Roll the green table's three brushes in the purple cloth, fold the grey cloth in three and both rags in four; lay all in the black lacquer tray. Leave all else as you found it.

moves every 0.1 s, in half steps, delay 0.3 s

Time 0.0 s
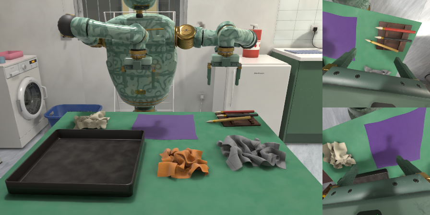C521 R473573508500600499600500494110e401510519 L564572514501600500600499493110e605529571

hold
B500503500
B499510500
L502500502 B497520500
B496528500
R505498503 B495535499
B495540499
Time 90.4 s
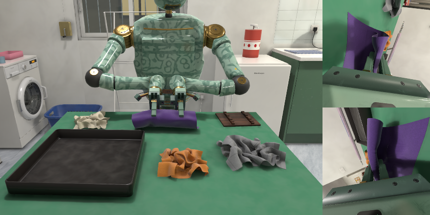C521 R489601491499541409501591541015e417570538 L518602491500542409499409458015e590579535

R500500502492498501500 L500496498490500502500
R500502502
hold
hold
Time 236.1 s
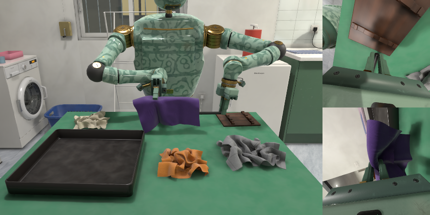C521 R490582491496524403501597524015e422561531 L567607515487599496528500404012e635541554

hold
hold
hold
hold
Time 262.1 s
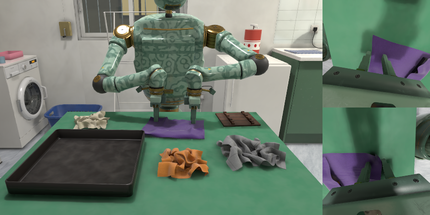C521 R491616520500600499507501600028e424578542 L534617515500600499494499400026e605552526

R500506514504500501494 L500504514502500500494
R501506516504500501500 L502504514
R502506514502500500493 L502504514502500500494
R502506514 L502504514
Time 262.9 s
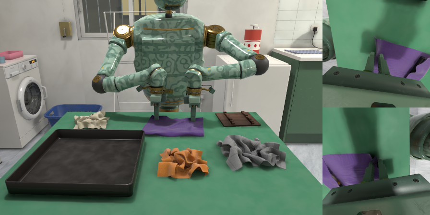C521 R491616524500600498507502600008e423579543 L534617519500600499494499400008e605553526

hold
hold
L501504506
hold
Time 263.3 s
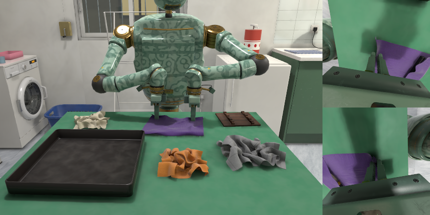C521 R491616525500600499506501600008e423578543 L534617519500600499493499400008e605553526

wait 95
R501502506 L501498504
R501496504 L501494504
R500486500502500500495 L500484498502500500495
R499476494 L499476494
R499472492 L501472492500500500500
R501474492 L501472494
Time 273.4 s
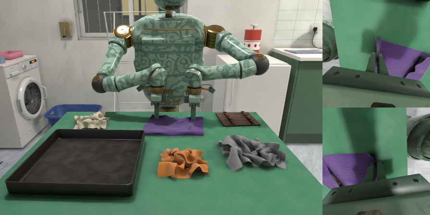C521 R491616525500600500506500600006e423578542 L534616520500600500493500400007e605552526

R501478492 L499478496
R499482494 L499484496
R500490498 L500490498
hold
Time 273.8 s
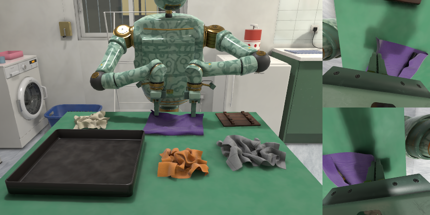C521 R491611523500600500506500600002e422573539 L534611518500600500493500400002e606548525

hold
hold
hold
R499488492 L501490494
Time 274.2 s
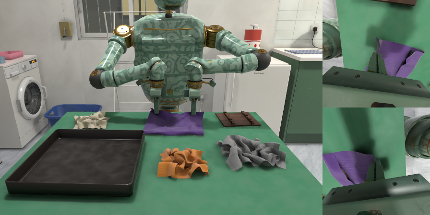C521 R491608522500600500506500600002e422571537 L534609518500600500493500400002e605547524

R499476482e502486489 L503480485
R497468474 L504472479
R496464468 L504468475
R496464464 L503468471
R498468464 L503472469
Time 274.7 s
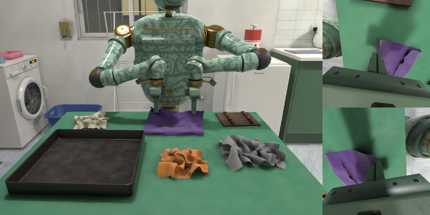C521 R491606520500600500506500600002e422569536 L534606516500600500493500400002e606545524

R497472462 L502476467
R497474460 L504478465
R497478458e510488490 L503480461
R498480456e515494491 L501482459
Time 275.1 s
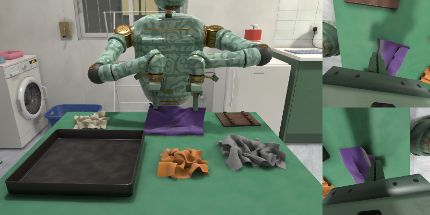C521 R490598513500600500506500600002e423563531 L535600510500600500493500400002e606541523

R498486454e515492493 L501486457
R496490454e511486492 L501492457
R496496454e510484490 L499498458
R498502452 L499502458
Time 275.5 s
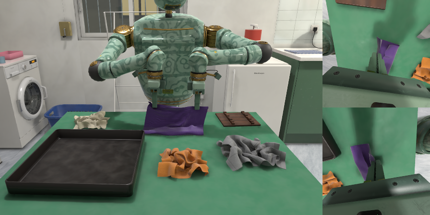C521 R489593503500600501506499600002e425559529 L536596501500600500493500400002e605538522

R497506450 L501504457
R497508450 L501506459
R496510454 L499508462
R497514458 L500510464
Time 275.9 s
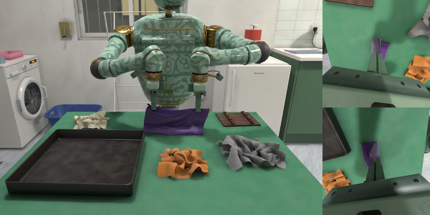C521 R489592493500600501506499600002e428557527 L535595491500600501493501400002e601538520

R497518462 L500514465
R498522464 L498518468
R496528466 L499524472
R496532468 L497528474
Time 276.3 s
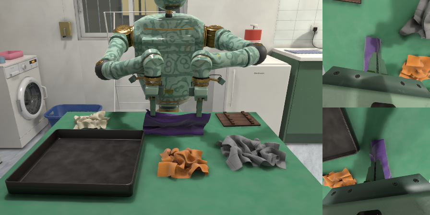C521 R488595482500600501506499600002e434558526 L535597482500600501493501400002e597540518

R497534474 L500530476
R497534480 L500528480
R497532482 L500528486
R497528484 L500528488
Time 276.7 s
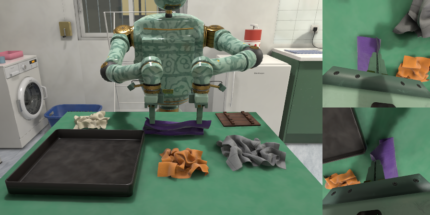C521 R488601474500600501506499600002e439560526 L535602476500600501493501400002e593543517

R498528488 L500528490
R498528490 L501528492
R499524492 L501524494
R497518494 L499516496
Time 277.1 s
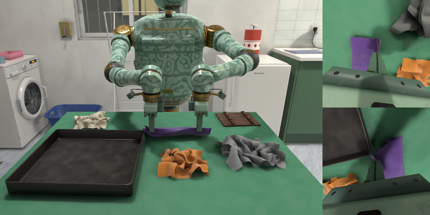C521 R487608470500600501506499600002e443561527 L535608472500600501493501400002e590547517

R498510498 L500508500
hold
hold
hold
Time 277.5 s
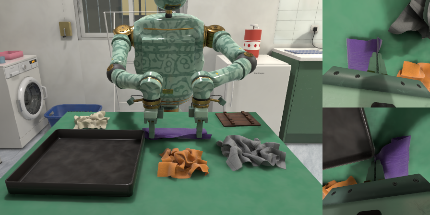C521 R487613468500600500506500600002e446562527 L534614470500600500493500400002e588550517

hold
R500500498500500500510 L500502498500500500510
R499502496500500500514 L501504494500500500514
R501504494 L499504492
R503504491500500500508 L499502492500500500508
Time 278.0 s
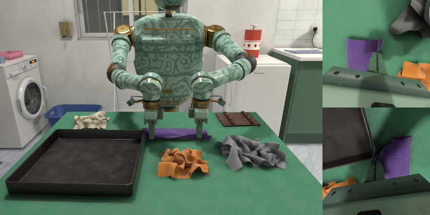C521 R487613468500600500506500600002e446562527 L534614470500600500493500400002e588550517

R502504489 L499502492
R500502490 L498500490
R500498486 L497496484
R499490484 L499490482
